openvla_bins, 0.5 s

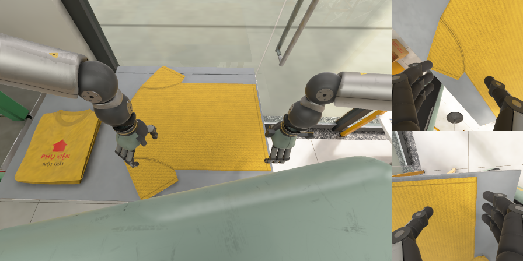R 287 64 677, 0 46 89, 0 89 -46, 87, tips 0 -53 145, 23 51 147, 0 51 147, -23 51 147. L -182 59 598, 0 47 88, 62 -69 36, 91, tips 0 58 145, 23 -51 147, 0 -51 147, -23 -51 147. Base. Head -11 62. Camera 754, 0 -47 -88

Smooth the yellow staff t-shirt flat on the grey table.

128 142 138 128 128 128 143 128 131 128 128 122 128 128 122 128 128 122 128 122 174 164 129 102 79 151 128 123 128 128 133 128 128 133 128 128 133 128 128 128 128 128 128
